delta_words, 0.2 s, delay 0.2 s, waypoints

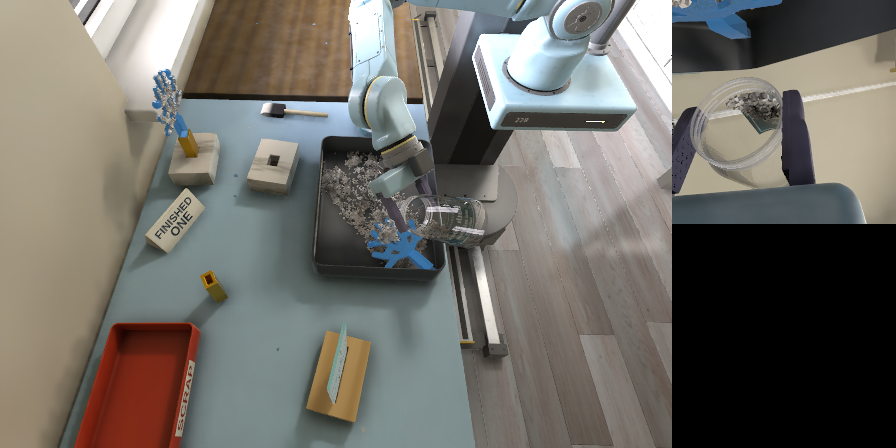R 166 526 350, 48 58 -66, 77 8 63, 61. Base. Camera 614, 1 86 51, 100 -1 0

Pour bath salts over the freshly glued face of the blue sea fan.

R right 17 up 1 away 11 tipnear 1 tipright 1 close 8 B500500500
